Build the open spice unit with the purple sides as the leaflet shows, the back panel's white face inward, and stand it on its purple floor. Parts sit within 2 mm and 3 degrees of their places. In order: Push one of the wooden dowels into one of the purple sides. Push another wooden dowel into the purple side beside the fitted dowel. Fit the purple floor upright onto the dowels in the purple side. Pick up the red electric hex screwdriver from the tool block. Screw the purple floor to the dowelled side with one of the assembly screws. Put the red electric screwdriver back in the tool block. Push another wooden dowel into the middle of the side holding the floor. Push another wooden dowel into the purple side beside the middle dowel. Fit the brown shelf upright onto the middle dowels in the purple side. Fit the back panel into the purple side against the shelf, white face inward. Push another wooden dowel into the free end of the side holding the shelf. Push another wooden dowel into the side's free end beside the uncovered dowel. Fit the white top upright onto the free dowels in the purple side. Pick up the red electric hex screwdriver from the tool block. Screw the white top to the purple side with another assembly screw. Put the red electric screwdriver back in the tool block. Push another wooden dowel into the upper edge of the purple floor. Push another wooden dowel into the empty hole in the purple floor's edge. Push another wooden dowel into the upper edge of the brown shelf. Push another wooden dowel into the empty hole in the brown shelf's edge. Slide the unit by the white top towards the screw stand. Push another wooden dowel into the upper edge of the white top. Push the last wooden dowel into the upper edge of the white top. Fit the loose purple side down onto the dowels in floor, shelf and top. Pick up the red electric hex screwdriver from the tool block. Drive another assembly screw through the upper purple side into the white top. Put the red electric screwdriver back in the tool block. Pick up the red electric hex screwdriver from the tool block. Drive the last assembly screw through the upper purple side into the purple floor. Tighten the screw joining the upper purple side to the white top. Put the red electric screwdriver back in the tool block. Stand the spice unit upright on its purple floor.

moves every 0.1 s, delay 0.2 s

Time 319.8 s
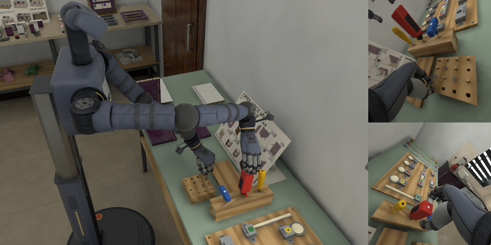C539 R568747484495599488519489402067t515506624i521588625m504589625r487589622l473591609e501677472 L525792515500600500413500549000t515464625i516445626m506456574r490460565l479461559e450743587

L475485524
L465497535
L461502539
L461504540e468506544
L461504539e467502544
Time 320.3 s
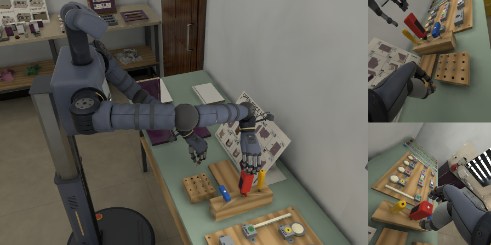C539 R568747483495599488519489402067t515506624i521588625m504589625r487589622l473591609e501677472 L516783523500600500413500549000t515463625i516444626m506456573r490460565l479461558e445745598

L461504537e465500542
L461505537e463497540
L462504538e463492540
L462504539e462487540
L461504538e461483539
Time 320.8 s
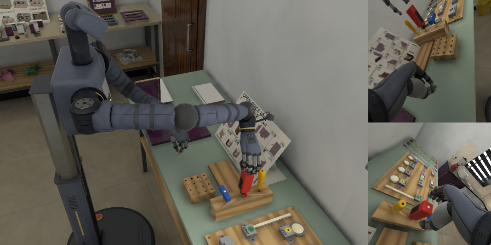C539 R568747484495599488519489402067t515506624i521588625m504589625r487589622l473591609e501677472 L493785546500600500413500549000t515463625i516444626m506456573r490460565l479461558e426746621

L461504538e461478539
L462504538e461472538
L463504539e463466536
L466504541e466459535
L471505544e471453534
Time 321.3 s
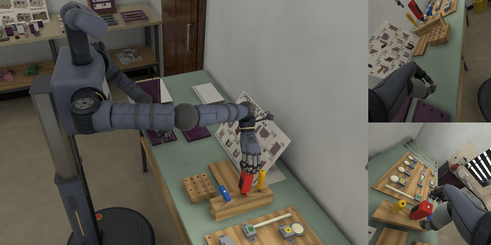C539 R568747484495599488519489402067t515506624i521588625m504589625r487589622l473591609e501677472 L472787567500600500413500549000t515463625i516444626m506456573r490460565l479461558e404736642

L478505548e479448531
L484505551
L490505553
L493505553
L496509545
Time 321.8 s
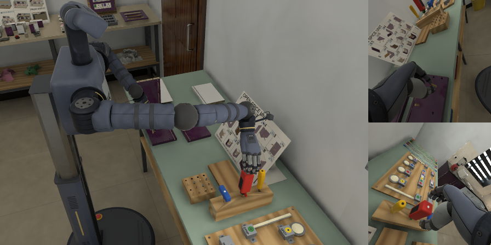C539 R568747484495599488519489402067t515506624i521588625m504589625r487589622l473591609e501677472 L458789592500600500413500549000t515463625i516444626m506456573r490460565l479461558e390710659

L497517529
L498517514
L499509505
L500502501
hold
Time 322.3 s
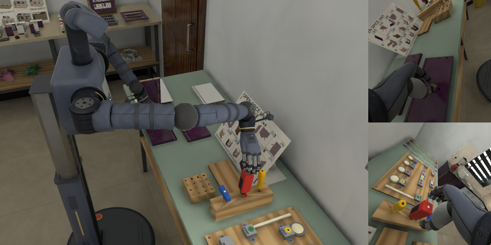C539 R568747484495599488519489402067t515506624i521588625m504589625r487589622l473591609e501677472 L456795609500600500413500549000t515463625i516444626m506456573r490460565l479461558e389697663

hold
hold
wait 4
L497503499
L494507499
L495508500
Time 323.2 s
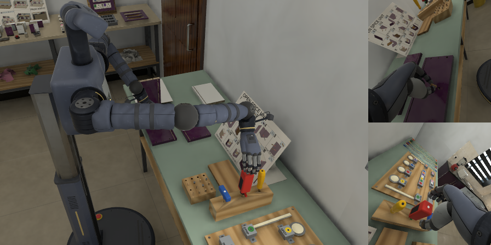C539 R568747484495599488519489402067t515506624i521588625m504589625r487589622l473591609e501677472 L456796609500600500413500549000t515463625i516444626m506456573r490460565l479461558e389697663

L498508500
L500505499
L500501499
L500494499
L500489500
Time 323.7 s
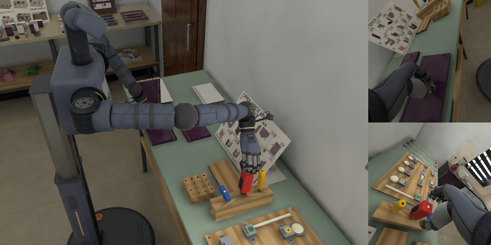C539 R568747484495599488519489402067t515506624i521588625m504589625r487589622l473591609e501677472 L455799609500600500413500549000t515464625i516444626m506456573r490460565l479461558e388700662

L501490499
L500496499
hold
Li500501500r500499499
hold
hold
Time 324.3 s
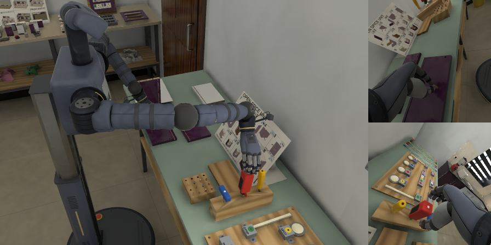C539 R568747484495599488519489402067t515506624i521588625m504589625r487589622l473591609e501677472 L455796609500600500413500549000t515462625i516446625m506456573r490460565l479461558e388697663

Lt500499500i500499500
Lt500503500i499496500m500500501r500500501
Lt500507500i499491500r500500502l500500501
Lt500507500i499491500m500500502
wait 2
Lt500501500
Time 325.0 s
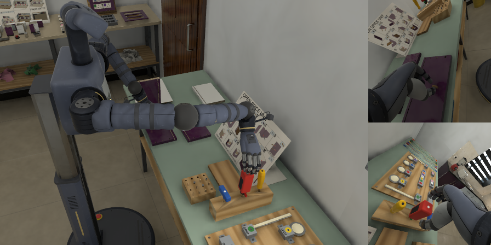C539 R568747484495599488519489402067t515506624i521588625m504589625r487589622l473591609e501677472 L455796609500600500413500549006t515468625i516439625m506456574r490459566l479461559e388697663

hold
L498498502
L494495504
L491496505
L491501504
L493506503
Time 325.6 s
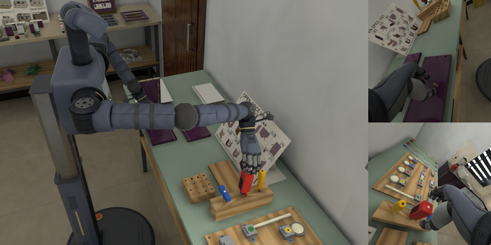C539 R568747484495599488519489402067t515506624i521588625m504589625r487589622l473591609e501677472 L453795610500600500413500549008t515469625i515437625m506456575r490459566l479461559e388695663

L495509502500500501500
L495510502
L494510502501499502500
L493510503
hold
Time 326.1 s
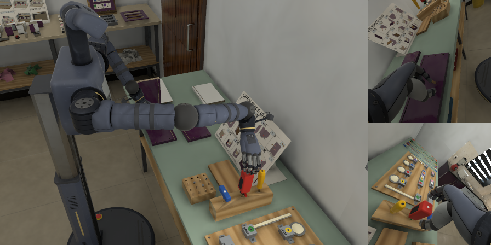C539 R568747483495599488519489402067t515506624i521588625m504589625r487589622l473591609e501677472 L451797611500600500413500549009t515469625i515436625m506456575r490459566l479461559e387694663

L494508502i500503500
hold
hold
Rt500498500i500503500 Li500504500
Rt500488500i500514497m500507499r500503500l500501500 Li501504500
Rt499474495i500528490m500520495r500515497l499508497
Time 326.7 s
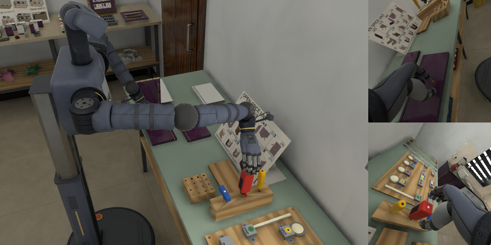C539 R568747483495599488519489402068t515506624i521588625m504589625r487589622l473591609e501677472 L451797611500600500413500549009t515469625i515435626m506456575r490459566l479461559e386695663

Rt500466487i500535484m500531490r500529491l498519490 L494508502501500503500i501504499
Rt499471483i500527485m500530487r500532488l498526483 Li501505499
Rt499483487i500515490r500527486l498524482
Rt500492492m500512492l498518483
Rl498511488
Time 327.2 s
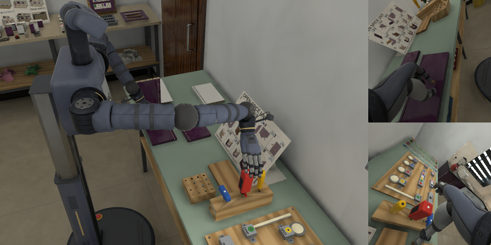C539 R568747483495599488519489402096t514468611i521626609m504622614r487620612l471611598e501677472 L451797611500600500413500549009t515469625i515435626m506456575r490459566l479461559e387695663

Rr500502498 Li501506499
L496499502500500502500
L499484501500500501500
L504478499500500499500i501505499
L503486498i500499500
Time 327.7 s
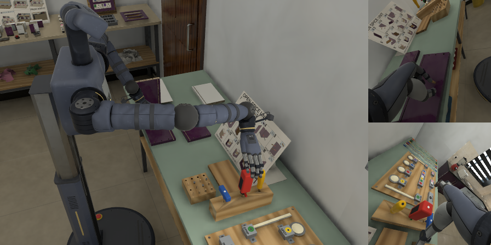C539 R568747484495599488519489402096t515463606i521629607m504630608r487631605l470623586e501677472 L450796611499600500413499549007t515470625i516439625m506456575r490459566l479461559e387694663

Li499496501
hold
hold
R506496507500492500500t500507506i500492507m500495504r500495504l502495506
R511491513500484500500t500510508i500490508
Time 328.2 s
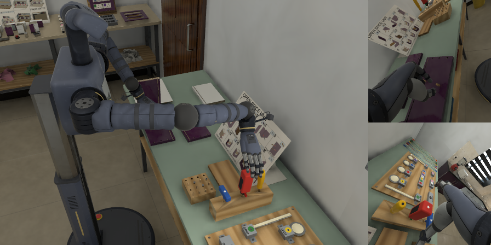C539 R568747484495599488519489402096t515463606i521629607m504630608r487631605l470623586e501677472 L451791611500600500413500549008t515469625i515438626m506456575r490459566l479461559e388689664

R513489515500481500500i500496504m500495504r500495504l502495505
R513489514500481499500t500501502i500496503m500496504r500496504
R514489514500481499500t500499500m500496504r500496504
R514490514500481500500t500499500m500496503r500496503
R513491515500481500500t500502501r500497502l499502498
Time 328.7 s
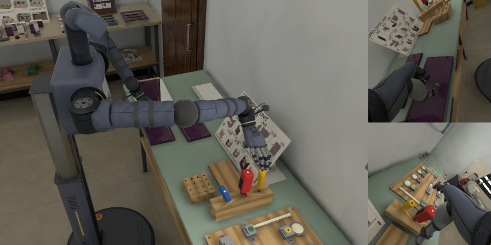C539 R574742490499599487547489412096t515472614i521621614m504624614r487624610l472615594e501673472 L451791611500600500413500549008t515469625i515437626m506456575r490459566l479461559e388689664

R511492515500481500500t500505502i500497502m500498501
R508496515501481500500t500502500i500500501m500500501
R506500515501481500500t500507503i500497502m500498501
R503505514501482500500t500499500i500501499m501500500
R499511514501482500500i500501499
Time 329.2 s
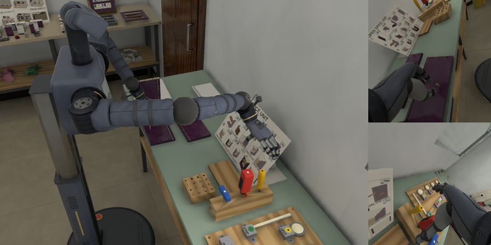C539 R580738499503599488575489434096t515475615i521619616m504620617r487621613l472615594e501670471 L451791611500600500413500549008t515469625i515437626m506456575r490459566l479461559e388689664

R493519515501481501500m500501500
R487527515501481502500t500498499
R482534515502481502500
R479538515502482502500
R478541515502482502500
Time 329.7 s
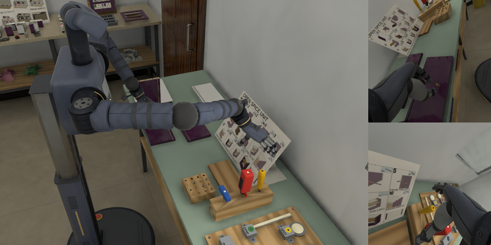C539 R578746506505599490592491461096t515474615i521619616m504620617r487621613l472615594e500671465 L451791611500600500413500549008t515469625i515437626m506456575r490459566l479461559e388689664

R478540515502481502500
R478541515502481502500
R478540516502481502500
R478540516502482502500
R478540515502482502500
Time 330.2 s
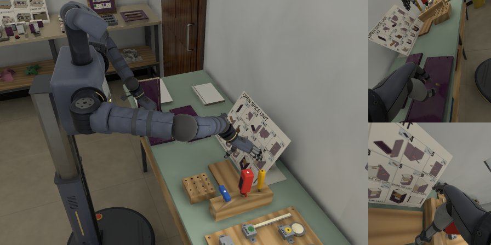C539 R566768514504600495600496495096t515474615i521619616m504620617r487621613l472615594e500679460 L451791611500600500413500549008t515469625i515437626m506456575r490459566l479461559e388689664

R478540515502481502500
R480539514502482502500
R486537510502488501500
R492532506501493501500
R497518503
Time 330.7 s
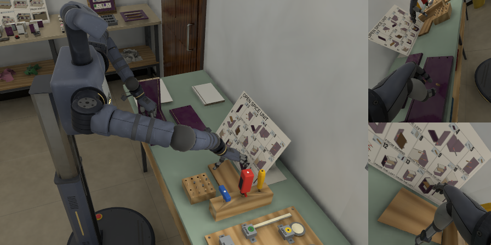C539 R554789523501600499596500529096t515474615i521619616m504620617r487621613l472615594e499691461 L451791611500600500413500549008t515469625i515437626m506456575r490459566l479461559e388689664

hold
R500500500
hold
hold
hold
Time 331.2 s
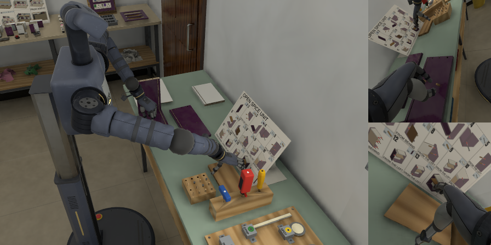C539 R552798524500600500594500535096t515474615i521619616m504620617r487621613l472615594e498697463 L451791611500600500413500549008t515469625i515437626m506456575r490459566l479461559e388689664

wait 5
R501500499
hold
hold
hold
R499508500
R498515500
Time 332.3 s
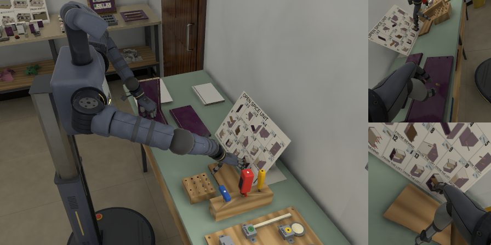C539 R552798524500600500594500535096t515474615i521619616m504620617r487621613l472615594e498697463 L451791611500600500413500549008t515469625i515437626m506456575r490459566l479461559e388689664

R498517501
R499514500500500499500
R500513500
R500513500
hold
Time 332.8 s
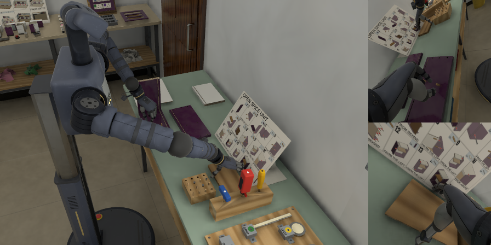C539 R552805524500600500594500535096t515474615i521619616m504620617r487621613l472615594e496702465 L451791611500600500413500549008t515469625i515437626m506456575r490459566l479461559e388689664

R500503500
hold
hold
Rt500503502i500496503m500495503r500496503l500496503
Rt500512507i500488508m500487508r500488508l500489508
Rt500512507i500488508
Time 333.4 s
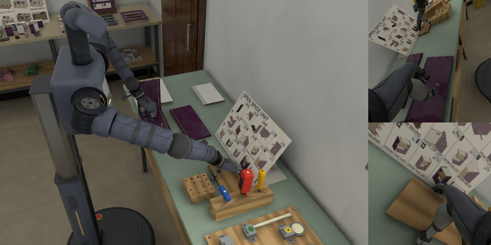C539 R552808524501600500594499535096t515474615i521619616m504620617r487621613l472615594e495706466 L451791611500600500413500549008t515469625i515437626m506456575r490459566l479461559e388689664

Rt500508505i500492505m500490505r500493504l499496503
Rt500506501i500495501m500497499l499503498
Rt501508501m500500497
Rt501504500i500497500m500502498
Rt500509503i500489505m500491504r500498501l500497502
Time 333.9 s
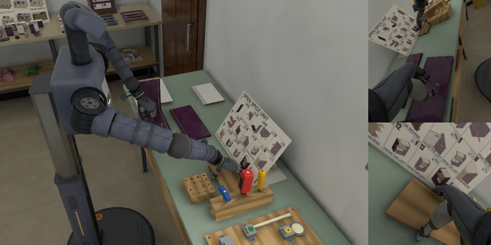C539 R552807525502600500594498535096t514479619i521612621m504614623r488610620l472603603e496705466 L451791611500600500413500549008t515469625i515437626m506456575r490459566l479461559e388689664

R497501501500499501500t500511504i500488505m500489505r500497501
R490502507500495501500
R482504515500490501500t500514504i499486505m500493502r500497501e498505497
R476505520500487502500i500486505m501497501e497506497
R474505520500486502500
